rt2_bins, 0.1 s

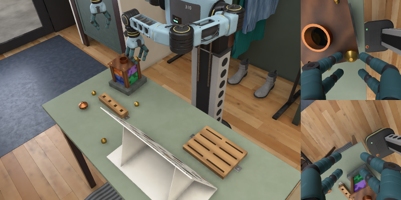R 343 -415 250, 0 0 -100, -87 50 0, 34, tips 18 -25 132, 19 26 131, -19 25 131, -19 -25 131. L 352 -104 167, 0 2 -100, -99 11 0, 30, tips 19 23 131, 19 -23 131, -19 -23 131, -19 23 131. Base. Camera 988 817 895, -44 -59 -67, -75 66 -10

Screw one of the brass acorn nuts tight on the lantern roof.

0 128 128 128 128 128 128 178 128 128 128 128 128 128 128 128 128 128 128 128 125 127 128 128 128 173 188 128 128 128 128 128 128 128 128 128 128 128 128 128 128 128
